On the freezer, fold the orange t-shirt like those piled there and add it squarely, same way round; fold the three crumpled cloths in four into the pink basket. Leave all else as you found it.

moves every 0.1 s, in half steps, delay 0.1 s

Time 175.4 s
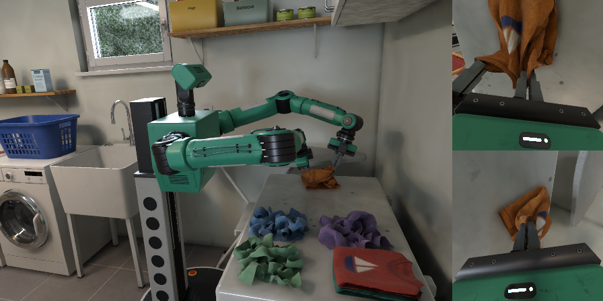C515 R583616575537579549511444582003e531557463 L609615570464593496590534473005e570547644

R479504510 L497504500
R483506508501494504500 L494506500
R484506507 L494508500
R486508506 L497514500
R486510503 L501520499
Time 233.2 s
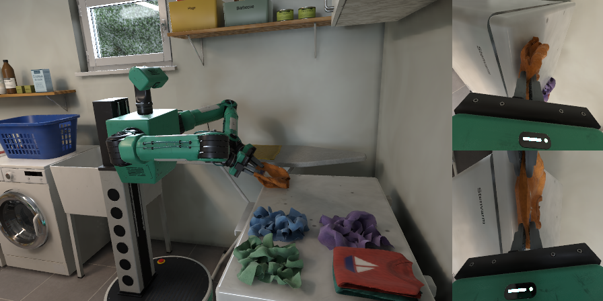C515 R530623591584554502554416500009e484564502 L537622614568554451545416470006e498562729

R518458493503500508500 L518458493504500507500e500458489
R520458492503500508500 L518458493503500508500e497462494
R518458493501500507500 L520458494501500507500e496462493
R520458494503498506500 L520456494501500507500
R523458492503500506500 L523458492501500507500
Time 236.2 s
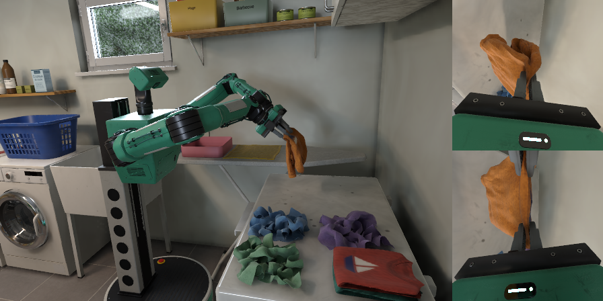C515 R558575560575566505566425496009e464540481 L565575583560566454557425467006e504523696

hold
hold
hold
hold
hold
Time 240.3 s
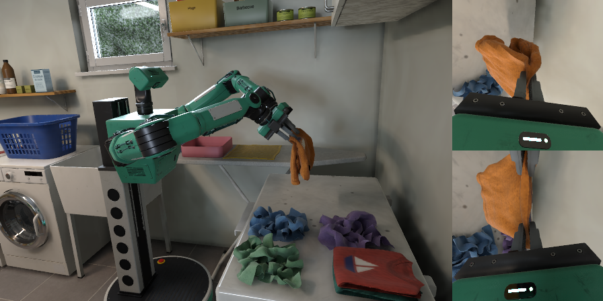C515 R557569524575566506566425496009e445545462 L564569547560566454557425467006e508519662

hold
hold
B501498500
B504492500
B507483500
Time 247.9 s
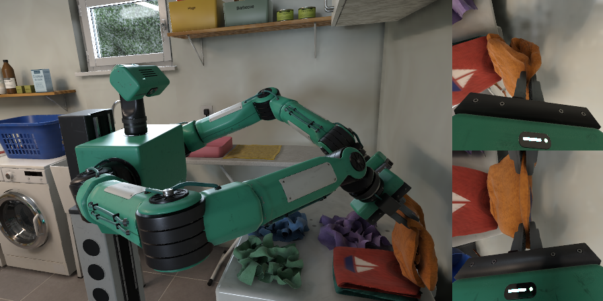C515 R595590404575566505566425496009e475555352 L602590427560566454557425467006e536535538

R470518510 L472518511
R470516510 L469516511501500501500e499494504
R472516511 L469516511
R473518510501500501500 L473518510
R475522508 L476524510500498503500
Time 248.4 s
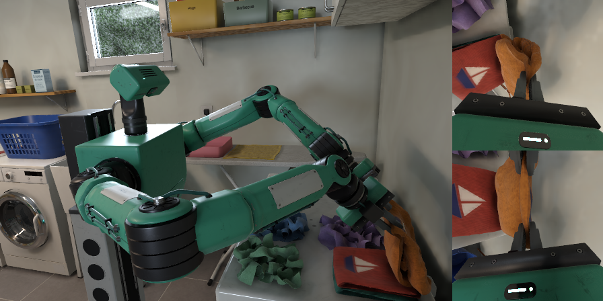C515 R588595406574567506567426496009e472557349 L595595429559567455558426466006e535533541

R477522508500500503500 L476524510
R476522510 L476522510501500501500
R475520508 L476522510501500501500
R475522508 L476520510
R476522507 L475520508500500503500
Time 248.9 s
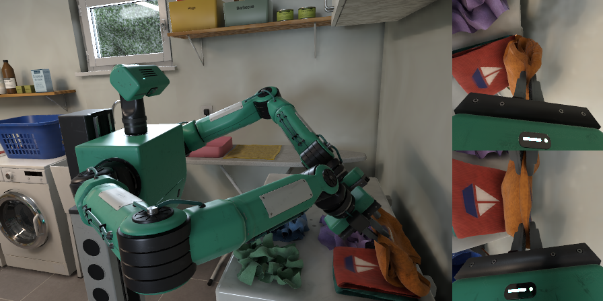C515 R582601408573568506568427496009e469559347 L589601431558568455559427466006e536534542

R477520508500500503500 L477520508
R486512506e499502499 L484512507
Re501496501 L493504504
Le499498493
hold
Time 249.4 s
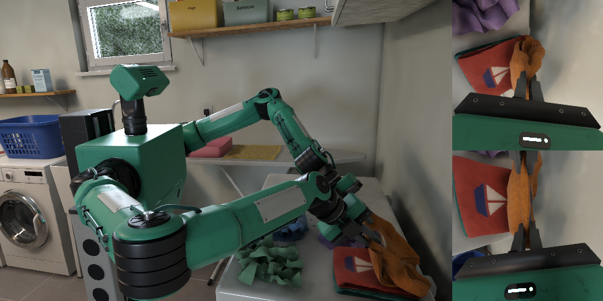C515 R579605409573568506569427496009e468560346 L585605432558568455560427466006e537536543

hold
R497498503
hold
R499496504 L497498506
R499496504 L499498507
R499496504
hold
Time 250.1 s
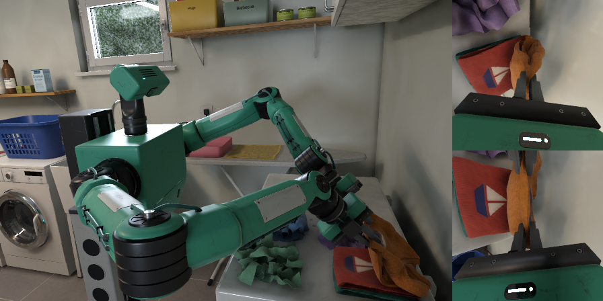C515 R579605409572569506569428496009e468560346 L585605432558568455560427466006e536535543

hold
R490508504 L490508507
R482518507 L483518508501500501500
R477524508 L477524508
R477524508501500501500 L477524508
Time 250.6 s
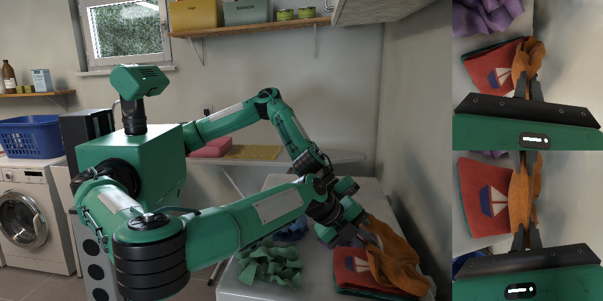C515 R576607410572569506569428496009e468561346 L584607433557569455560428466006e536535544

R477524508 L479526510
R479524510 L479524510500500503500
R479524510 L479524510
R479522507499498501500 L477522508
R480520506 L480522508
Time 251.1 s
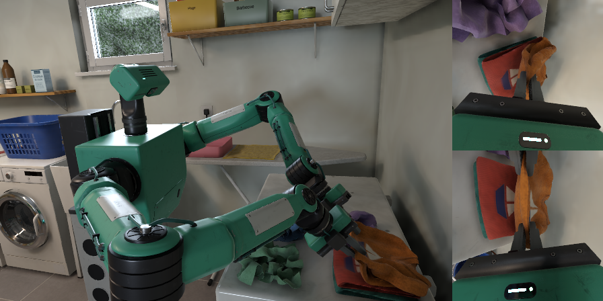C515 R571614412572569507569428495009e466565344 L578614435556569455561429466006e538538545

R483518506500500503500 L484518507500500503500
R484518507 L484518507e501506496
R486516506 L484516507
R486516506501500501500 L483516506501500501500
R486516506 L486516506
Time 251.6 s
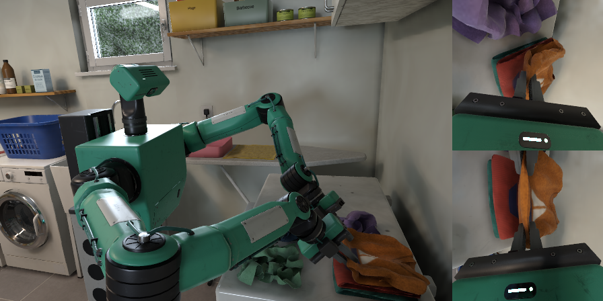C515 R567619413571570507571429495009e465567343 L574620436556570455562429466006e538540545

R486514506e501502501 L486516506
R489512506 L487514507
R489510506 L489512506
R487512504 L489510506
R492506503 L492506503
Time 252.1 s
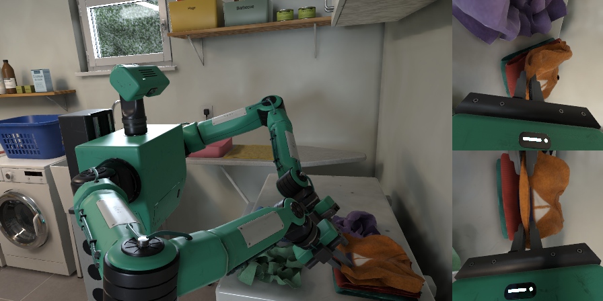C515 R564623414570571507571430495009e464569343 L572624437555570456562429465006e539543545

hold
hold
hold
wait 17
R501496501500500500507 L500496503500500500510
R504494501500500500515 L503492500500500500518
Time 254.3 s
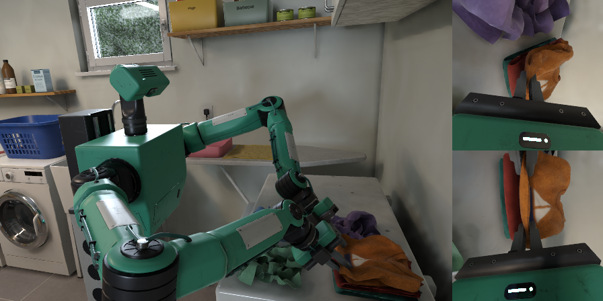C515 R564624414570571507571430495009e464569342 L571624437555570456562430465006e539543545

R504490501 L506490500
R506490503499500501508 L504490499499500501508
R506490503 L504492499
R503492503500500500508 L503492500500500500508
R492492506 L492492503
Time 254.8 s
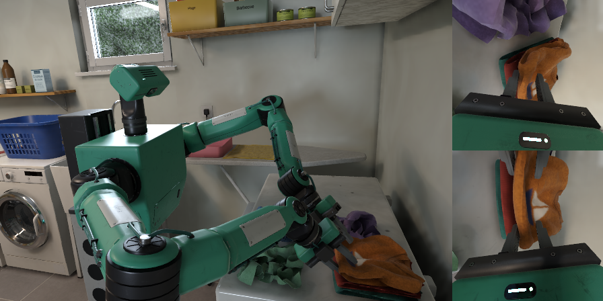C515 R566622414570571507571430495040e465568343 L573623436555571456562430466040e539543545

R479490507500500500504 L479490504500500500504
R467486507 L467486510
R462480507499500499503 L465480516
R463468503 L467468518e492472511
R469456500500500500503 L473456518500500500506
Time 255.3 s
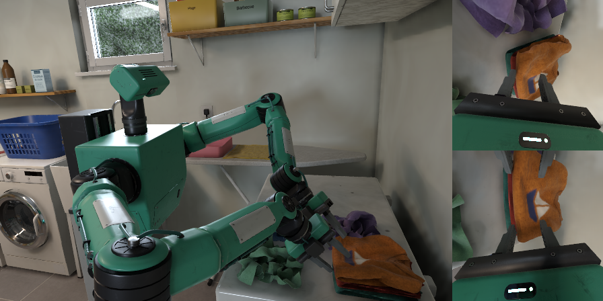C515 R559619415570571507571430495047e462567341 L566619438555571456562430465044e538541547

R472448497 L476450518
R473450496500500500503 L480452517500498503508
R476460493501498501500e475480489 L493458513504496513500
R476470487504498504503e472482489 L506468508507494524508
R477474483503496506500 L514472506510492530500
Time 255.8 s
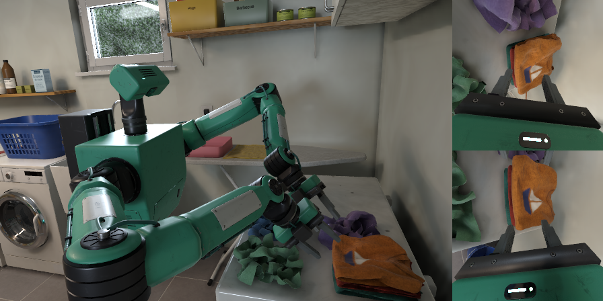C515 R552608413570571508572430495056e455563338 L562608442552575458567434465066e535531551

R477476483503496506500 L514474506510492533508
R477474486504496504500 L513472507508492531500
R476476484504496504505 L511472508508492531508
R476474484503496506500 L510472507508492531500e504512487
R476474484503496506503 L511472506508492531508e504512482
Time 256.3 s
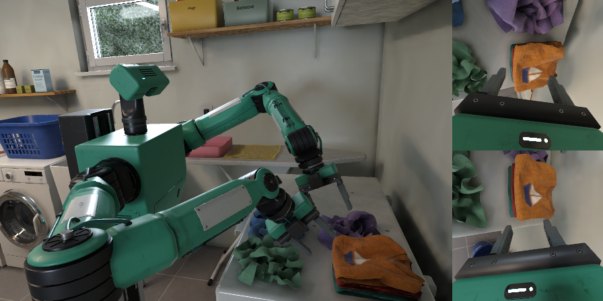C515 R546602408566574513575434495061e446560335 L566601443531590468585459466082e535530551

R477476486504496504500 L510472507508492531500
R477476486504496504500 L510472507510492533509
R476474484504496504500 L510472507511492531500
R477476486503498506500 L510472507508492528500
R486484492 L504480504504494518500
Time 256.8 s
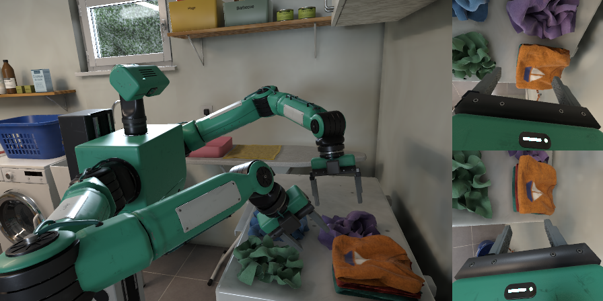C515 R541596404562576519578437495064e438559333 L570594444506597478595488470099e536533545

R496492499500498500503
hold
R497498503500500500500
R497498503
hold
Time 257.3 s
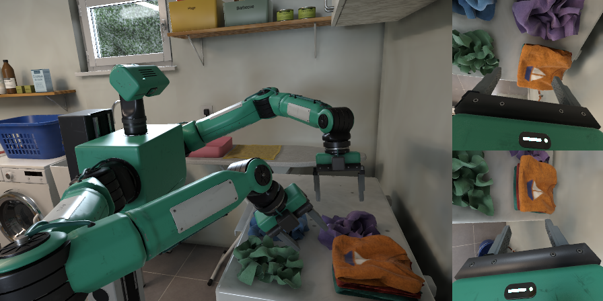C515 R539595403561577519578438496067e436559332 L570592444501598479596493472099e536535543

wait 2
L520512494508500500483
L541526487516500501466e500522429
L551538480518500501500e497530409
L551536480520500500476
L551534483518500499500
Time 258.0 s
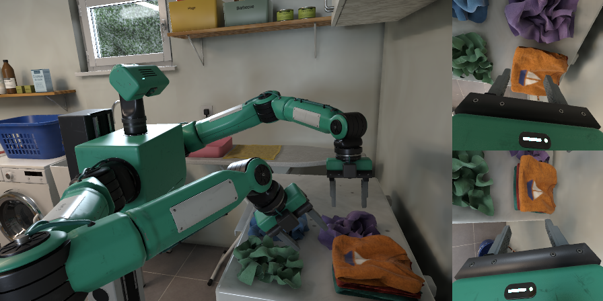C515 R540595403561577519578438496067e436559332 L577597441500599488596497472065e536538532

L548532483518500499500
L540534486
L530534487
L527534490
L523534492
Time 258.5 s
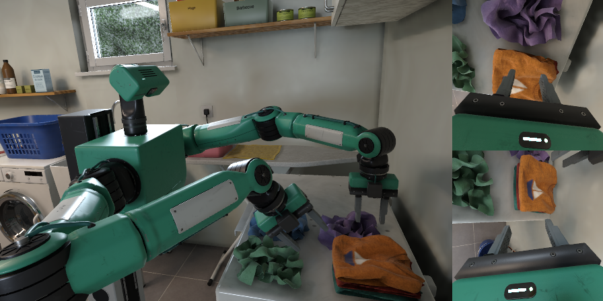C515 R540595403561577519578438496067e436559332 L589607436500600500596500471048e533549512

L513532496
L504530501
L499530507
L497530508
L499530507500500500500
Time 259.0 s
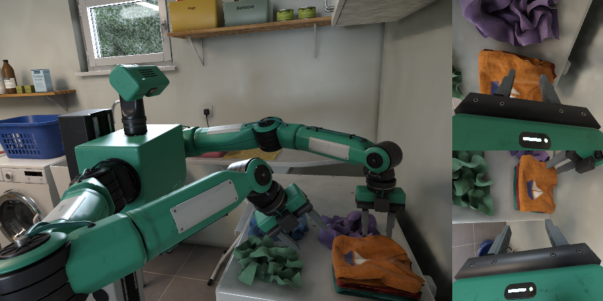C515 R539595403561577519578438496067e436559332 L592615435500600500596500471048e532557507

L499530504e496516487
L497530506e499514490
L497530506
L499532507
L497530506
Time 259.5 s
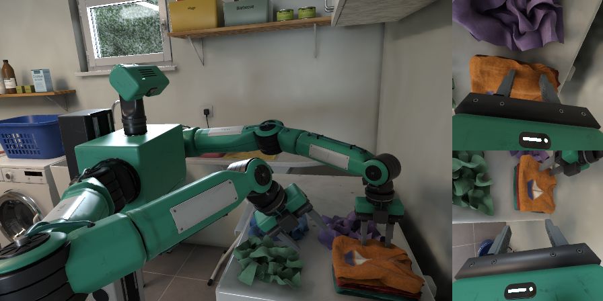C515 R539595403561577519578438496067e436559332 L593624435500600500596500471048e533560508

L497520506
hold
hold
hold
hold
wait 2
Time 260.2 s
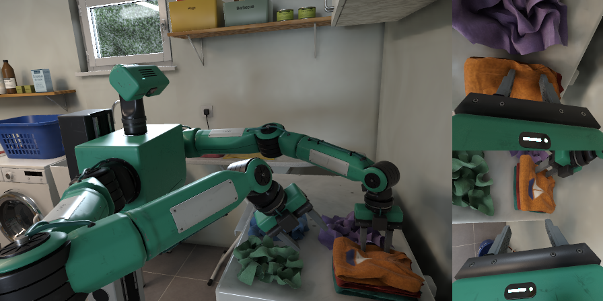C515 R539595403561577519578438496067e436559332 L593628436500600500596500471048e534562508

hold
R497492508 L497480503
R496488516 L497460503
R494486520 L497450503
R493486521 L497450503
R493486521 L497450503
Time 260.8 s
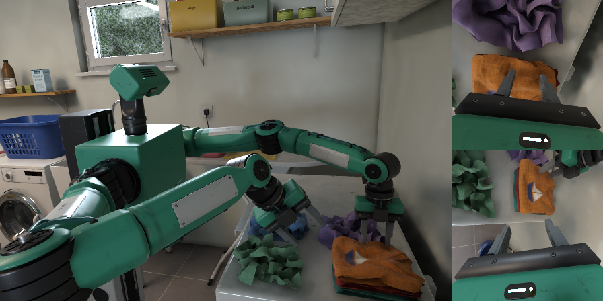C515 R539593405561577519578438496067e437558333 L593621436500600500596500471048e533559508

R494486523 L494448503499500499514
R494486528 L482440516493500499500e510454541
R492486534e520484508 L470430530486500500526e518436583
R490484538 L465422541480500500500e520434605
R490484538 L460420540480500500513e511444599
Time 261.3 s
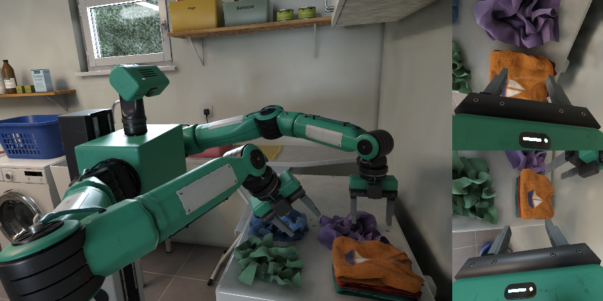C515 R537590412561577519578438496067e440556334 L589606439501600494596498471075e535548518

R490486538 L460422537480500500500e506454593
R492488534 L462428533480500500500e501462583
R494490523 L476452524
L489480511
hold
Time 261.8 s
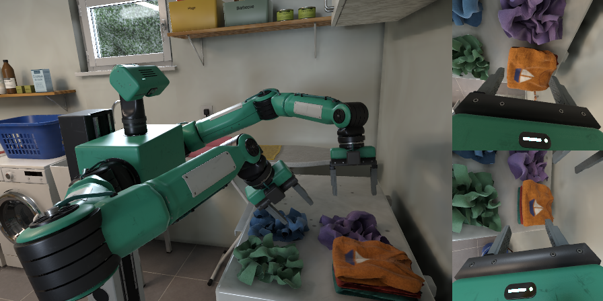C515 R536587419562577519578438496067e445552336 L581590447502598480596493472088e536536541

hold
hold
hold
hold
L499498504
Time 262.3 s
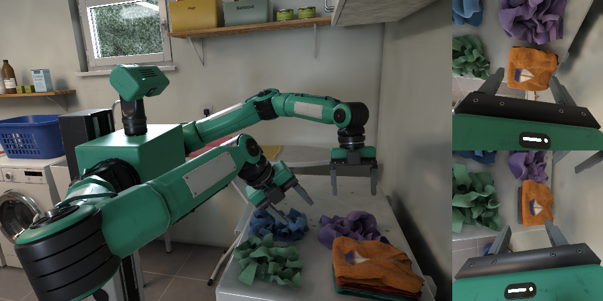C515 R536587419561577519578438496067e445552336 L581590447501598480596493472088e536536541

hold
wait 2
L503526492506500500503
L507554482514500500505
R499500501 L510570473518500501500
L510566473520500500503
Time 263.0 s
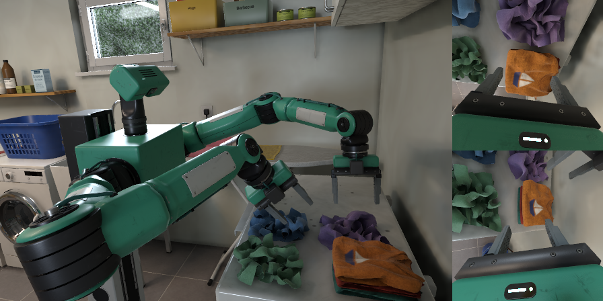C515 R536587419561577519578438496067e445552336 L582597444501599486596495472093e537539536

L510564476520500500500e492542412
L508562477517500500500e487542417
L504556487511500500500
L500550497
L500546506
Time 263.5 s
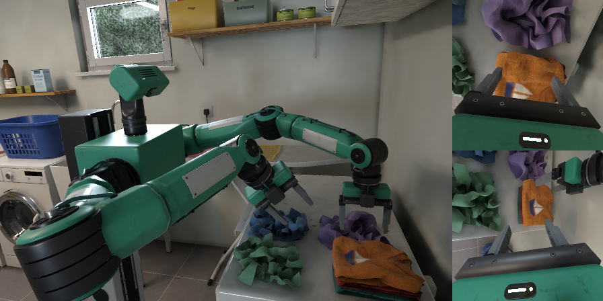C515 R536587419561577519578438496067e445552336 L585614438500600500596500471096e535549517

L499544504
L497538503
L499532501
L499530501
L497528503e500516489
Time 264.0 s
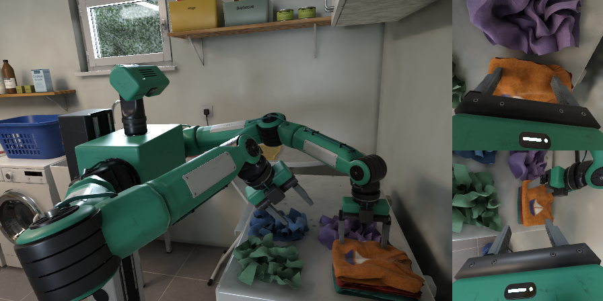C515 R536587419561577519578438496067e445552336 L585625438500600500596500471096e536555517

L497518503
hold
hold
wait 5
L499480504
L499462504
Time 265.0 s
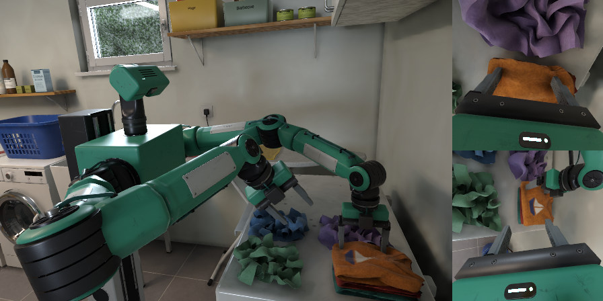C515 R536587419561577519578438496067e445552336 L585628438500600500596500471096e536556517

L499450501
L499452501
L499452501
L497450506500500500497
L496442518494500500500e500466525
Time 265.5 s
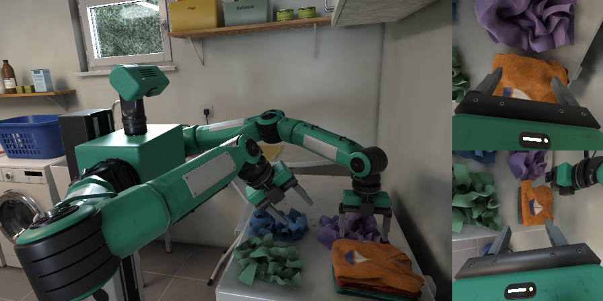C515 R536587419561577519578438496067e445552336 L585617438500600500596500471096e536552517

L494436534487500499500e507454555
L494430542484500499500
L492430542486500500497
L493430538486500500500
L494430540486500500500
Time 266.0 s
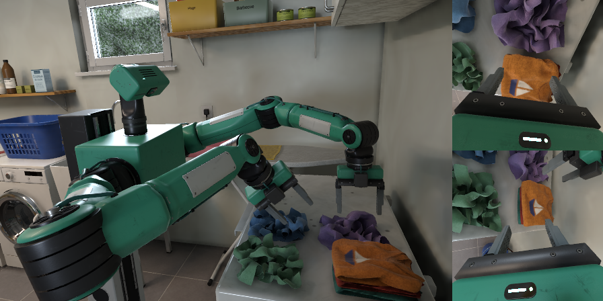C515 R536587419561577519578438496067e445552336 L584601445501600491596497471090e537541532

L493430541486500500500e497472562
L493434538486500500500e494472554
L494456525
L497484511497500500497
hold
